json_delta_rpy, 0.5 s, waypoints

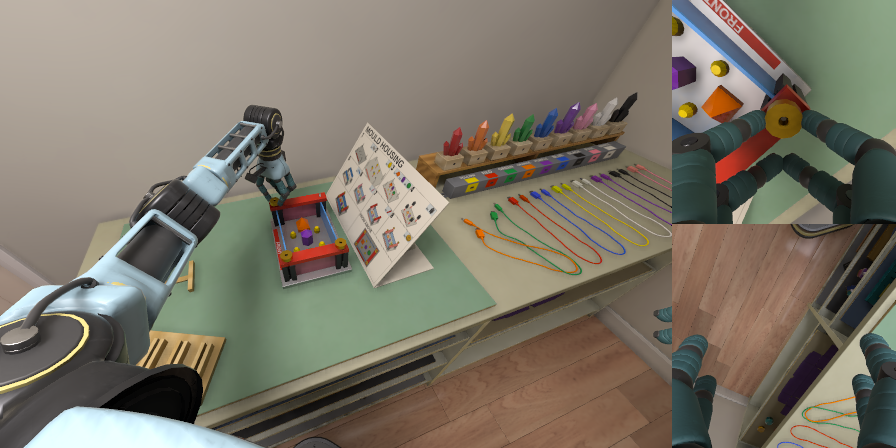R 432 -339 274, 0 0 -100, 24 97 0, 112, tips 19 -66 131, 19 66 131, -19 66 131, -19 -66 131. L 585 454 117, 1 0 -100, 5 100 0, 23, tips 19 19 131, 19 -20 131, -19 -7 126, -19 6 126. Base. Head 27 45. Camera 127 37 603, 63 32 -71, 45 -89 0

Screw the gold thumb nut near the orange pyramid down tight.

{"right": {"position": {"x": -0.3, "y": 0.6, "z": 0.3}, "rotation": {"roll": 0.0, "pitch": 0.1, "yaw": 0.4}, "index": {"index_x": 0.0, "index_y": -0.1, "index_z": 0.0}, "middle": {"middle_x": 0.0, "middle_y": -0.1, "middle_z": 0.0}, "ring": {"ring_x": 0.0, "ring_y": 0.1, "ring_z": 0.0}}, "left": {"position": {"x": -14.3, "y": -16.1, "z": 0.0}, "rotation": {"roll": 0.1, "pitch": 0.2, "yaw": -73.3}, "grip": 0.07, "thumb": {"thumb_x": -0.1, "thumb_y": -10.7, "thumb_z": -3.6}, "index": {"index_x": 0.0, "index_y": 16.5, "index_z": -5.7}, "middle": {"middle_x": 0.0, "middle_y": 2.0, "middle_z": 0.1}, "ring": {"ring_x": 0.0, "ring_y": -1.0, "ring_z": 0.0}}, "base": {"forward": 0.1, "left": -0.1, "turn_left": 0.0}, "head": {"pan": 0.6, "tilt": 0.0}}
